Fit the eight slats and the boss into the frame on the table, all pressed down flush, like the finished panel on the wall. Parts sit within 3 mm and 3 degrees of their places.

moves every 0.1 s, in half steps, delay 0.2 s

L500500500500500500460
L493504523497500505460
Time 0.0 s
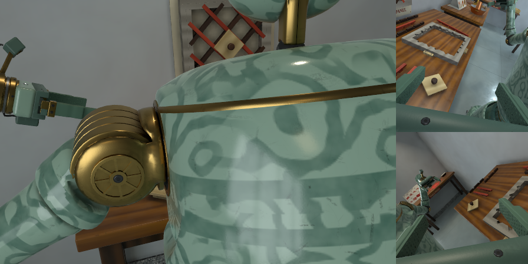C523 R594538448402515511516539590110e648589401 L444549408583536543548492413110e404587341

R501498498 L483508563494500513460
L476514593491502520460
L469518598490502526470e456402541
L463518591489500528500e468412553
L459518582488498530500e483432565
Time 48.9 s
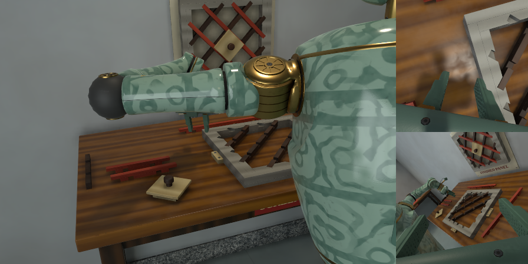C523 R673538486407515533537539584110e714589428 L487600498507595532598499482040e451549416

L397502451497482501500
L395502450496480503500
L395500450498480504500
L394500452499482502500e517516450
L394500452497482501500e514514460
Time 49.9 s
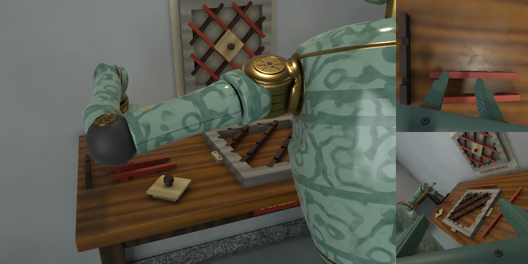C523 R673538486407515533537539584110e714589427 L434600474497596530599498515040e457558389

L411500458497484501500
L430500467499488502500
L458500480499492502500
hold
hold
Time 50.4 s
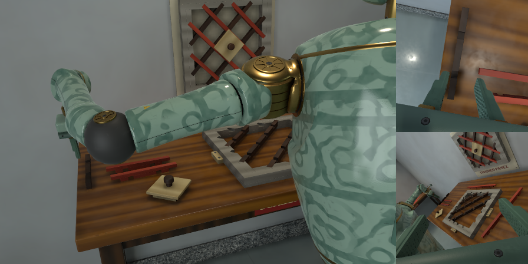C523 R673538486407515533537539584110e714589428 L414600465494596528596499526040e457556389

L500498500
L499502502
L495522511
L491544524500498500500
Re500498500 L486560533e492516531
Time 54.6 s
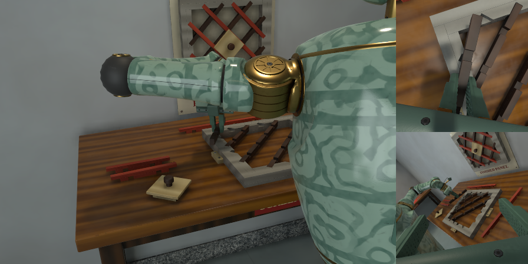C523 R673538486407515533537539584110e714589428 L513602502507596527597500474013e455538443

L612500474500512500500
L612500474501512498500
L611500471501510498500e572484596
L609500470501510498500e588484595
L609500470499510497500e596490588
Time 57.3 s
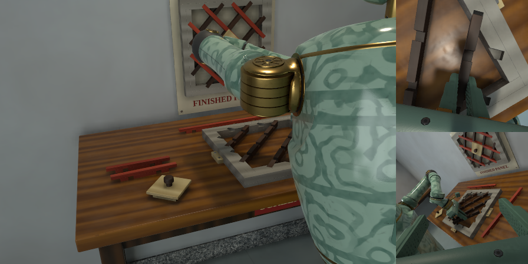C523 R673538486407515533537539584110e714589427 L576610485510598518588499453013e502536491

L512502517
L508504515504500497500
L504506506506500496500
L501506498506498496500
L503504499
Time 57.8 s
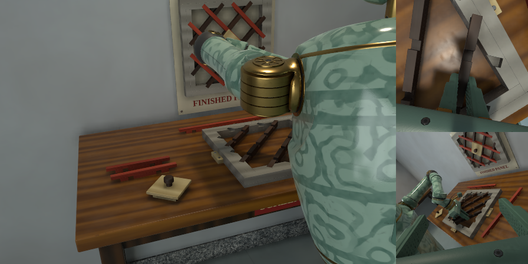C523 R673538486407515533537539584110e714589427 L577611487512597521588500452013e503537491

L503506499503496499500
L503506499504496497500
L501508498504498497500
L499510497504502497500
L499514497
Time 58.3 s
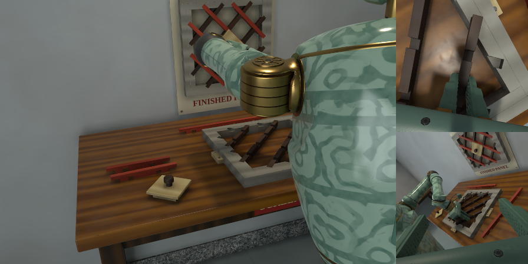C523 R673538486407515533537539584110e714589427 L577613487513596524589500454013e504538492

L499516497
hold
L500504500
hold
hold
L500504500499500502527
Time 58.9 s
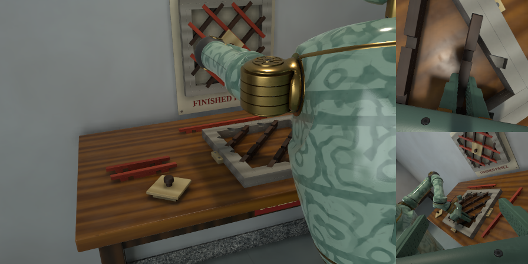C523 R673538486407515533537539584110e714589427 L577615487513596525589500454013e503540492

hold
hold
hold
L499492497
L499466497501506498500
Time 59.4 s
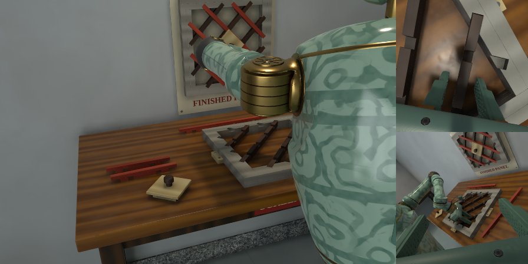C523 R673538486407515533537539584110e714589427 L577616487513596525589500454040e504540492

L497436501501512498500
L483420512500518500500
L466422526500520500500e440442463
L444444544500520500500
L427468556500520500500
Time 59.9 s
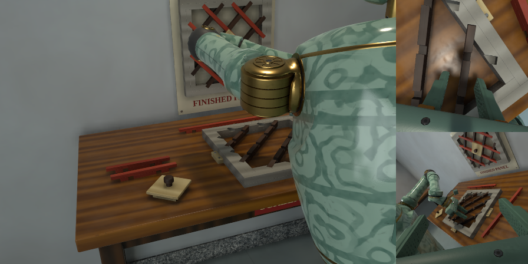C523 R673538486407515533537539584110e714589427 L574601490516596523583500444040e496530487

L417484563500522500500
L415490562501522498500
L415492562503520499500
L415492562502520501500
L415490562502522501500
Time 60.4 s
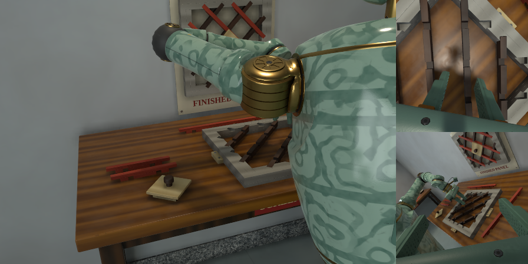C523 R673538486407515533537539584110e714589427 L554596505521596520571499429040e474530472

L415490562500522500500
L417492563502522501500
L417492563502520501500
L415492562502520501500
L415490562500522500500
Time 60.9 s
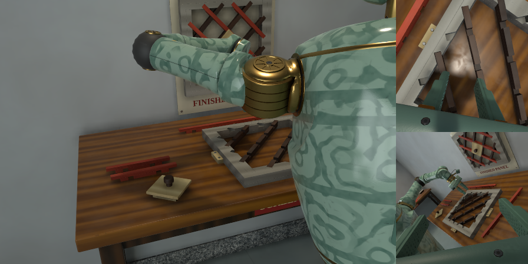C523 R673538486407515533537539584110e714589427 L532593522525595517556499417040e466532463

L418490561500522500500
L417492563502522501500e510494511
L415492562502522501500
L418490561502520501500
L429492551502518501500
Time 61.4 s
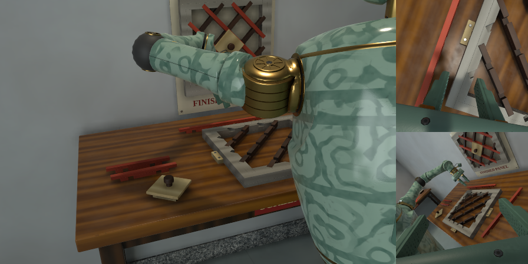C523 R673538486407515533537539584110e714589427 L510591539529595512539499408040e468532465

L445494540502514501500
L469496523
L489498508
hold
hold
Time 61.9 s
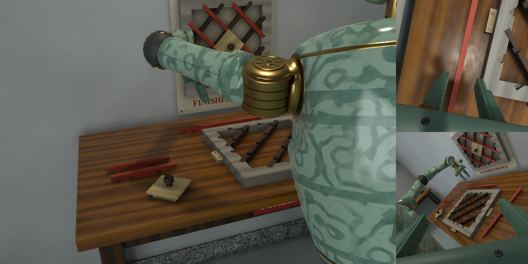C523 R673538486407515533537539584110e714589427 L498590547530595509530500405040e472533470

L516522503
L531548508
L545568513500502500500
L549574514
L552578516
L549574514
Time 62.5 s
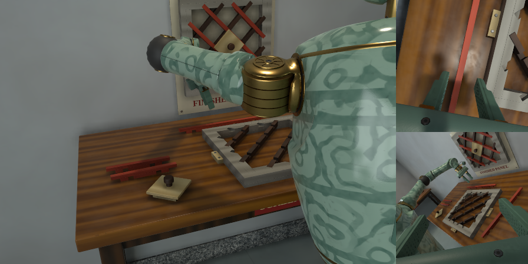C523 R673538486407515533537539584110e714589427 L505601550530595509530500404040e476538475

L541562511
L530546507
L515522505
L504506500
L500498500
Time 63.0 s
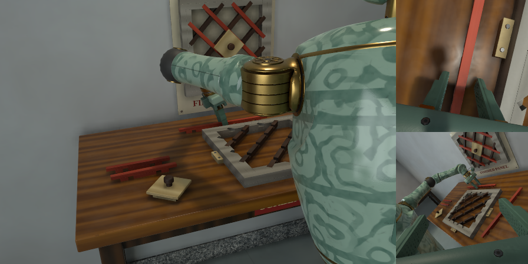C523 R673538486407515533537539584110e714589427 L516617553530595509530500404040e481546480

L500498500502500501460
L500500500
hold
hold
hold
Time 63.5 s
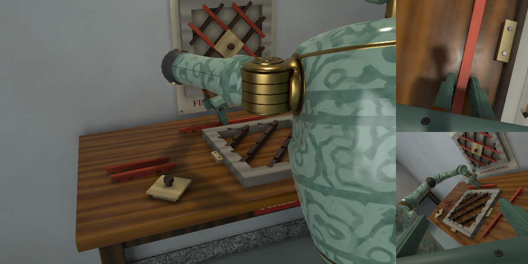C523 R673538486407515533537539584110e714589427 L516617553530595510530501405013e481546480

hold
hold
hold
L499500497
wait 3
L501468498
L501436498500498500500
L503424493500490500500
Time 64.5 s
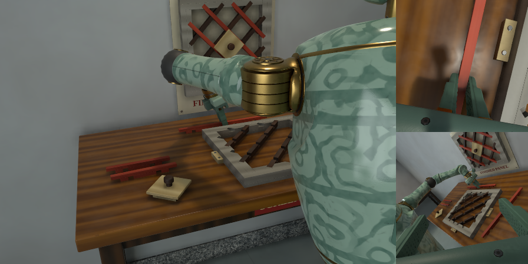C523 R673538486407515533537540584110e714589427 L516617553530595510530500405013e481545479

L510436483500478500500
L516452470500460500500e470464470
L522468459500446500500e466468464
L528484451501440498500e465480461
L530494446499438497500e472486467
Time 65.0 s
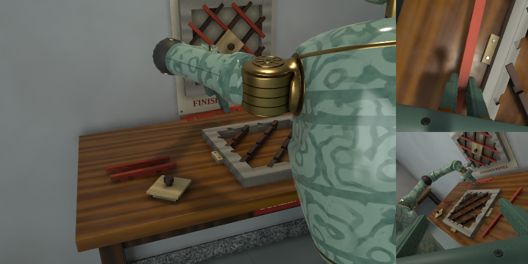C523 R673538486407515533537540584110e714589427 L518601548527595516549501413013e474535473

L529500443498434499500
L530502441498434499500
L530502441500434500500
L530502441498434499500
L529502443498434499500
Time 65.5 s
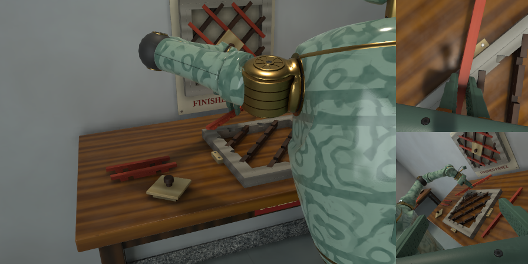C523 R673538486407515533537539584110e714589427 L526601534514595528589500453013e469533467

L529502443500434500500
L528504440500434500500
L529502439500436500500e526488525
L527502438498436499500e533486529
L529502439498434499500
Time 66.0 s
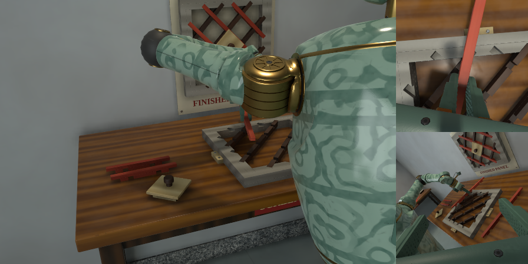C523 R673538486407515533537539584110e714589427 L533602519496595531599500511013e473531471

L529504439498434499500
L529504439500434500500
L529504439500434500500
L530502437500436500500
L525502443498446499500
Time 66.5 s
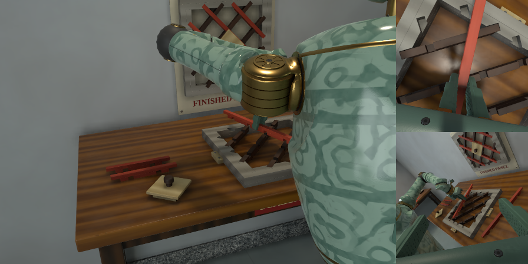C523 R673538486407515533537540584110e714589427 L540603503480595524576500565013e484531480

L521502455499456497500
L512502475500474500500
L504500491500490500500
hold
hold
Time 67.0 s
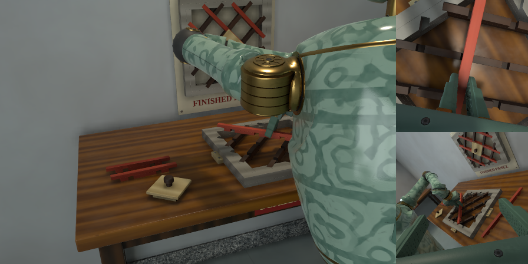C523 R673538486407515533537539584110e714589427 L545603492473595515547500588013e490533485

L498516499
L498532499499500497500
L498534499
L496524500
L499512497e501502503
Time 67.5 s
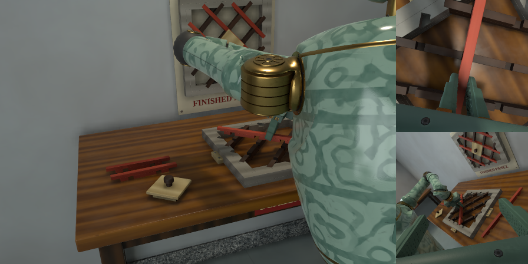C523 R673538486407515533537539584110e714589427 L545608492474596514546500589013e489537485

L502506496
L504504497
L504504500
L504506502
L501510503
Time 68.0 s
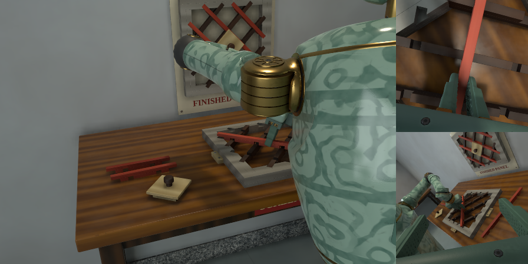C523 R673538486407515533537539584110e714589427 L545611492475596514546500589013e490538485

L497508501
L495504497
L497504496
L501504494
L503504495
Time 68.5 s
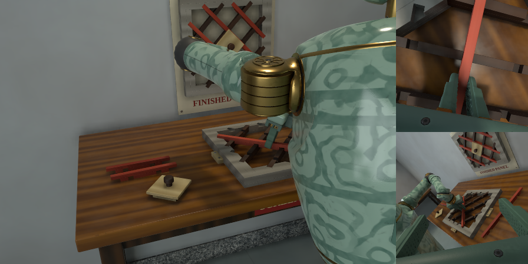C523 R673538486407515533537539584110e714589427 L545612492474596514547499588013e490539485

L504504497500500500500
L503506499
L501504503
L499504502
L496504500501500503500
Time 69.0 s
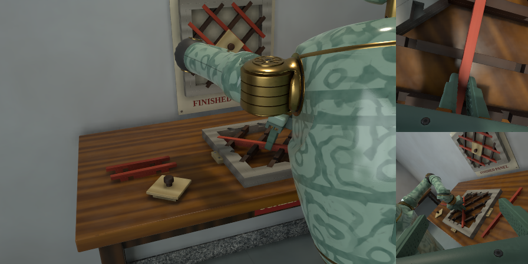C523 R673538486407515533537539584110e714589427 L545614492475596514546499589013e490540486

L497506496
L501506498
hold
L501502498
hold
